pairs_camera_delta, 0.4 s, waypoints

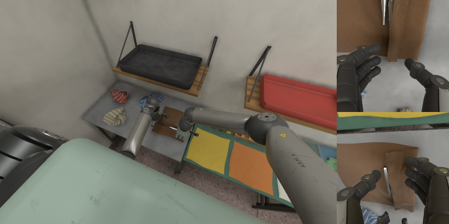R 94 144 856, 0 37 93, -38 86 -34, 42, tips 0 -31 145, 23 30 147, 0 29 147, -23 29 147. L -86 74 908, 1 56 83, -39 77 -51, 42, tips 0 30 145, 23 -29 147, 0 -29 147, -23 -29 147. Base. Head 23 54. Camera 846, 0 -58 -82

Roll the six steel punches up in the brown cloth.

R: position x=+22 y=+9 z=-17 rotation rx=+0.3 ry=-4.6 rz=+2.5 grip=+33 thumb thumb_x=+0 thumb_y=-18 thumb_z=+0 index index_x=+0 index_y=+17 index_z=+0 middle middle_x=+0 middle_y=+18 middle_z=+0 ring ring_x=+0 ring_y=+17 ring_z=+0 | L: position x=+13 y=+16 z=-11 rotation rx=-0.4 ry=+0.0 rz=+0.1 grip=+33 thumb thumb_x=+0 thumb_y=+18 thumb_z=+0 index index_x=+0 index_y=-18 index_z=+0 middle middle_x=+0 middle_y=-18 middle_z=+0 ring ring_x=+0 ring_y=-18 ring_z=+0 | base forward=+0 left=+0 turn_left=+0.0 | head pan=-0.1 tilt=-0.1
